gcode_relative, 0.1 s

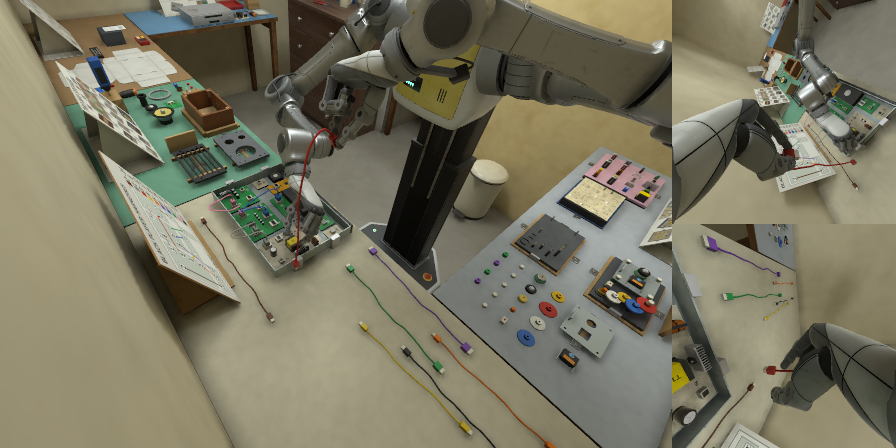R 624 67 153, 67 18 -72, -26 97 0, 18, tips 15 26 134, 17 75 135, 7 47 80, -11 44 71. L 587 150 476, 42 -4 -91, 8 100 0, 3, tips 16 -36 134, 21 -62 136, 7 -49 67, -11 -47 60. Base. Camera 896 491 760, -47 -48 -74, -77 63 7

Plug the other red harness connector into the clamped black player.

T1 G91 G1 X0.0 Y0.0 Z0.0 A0.0 B0.0 C0.0 S18.3
T2 G91 G1 X0.0 Y0.0 Z0.0 A0.0 B0.0 C0.0 S0.0
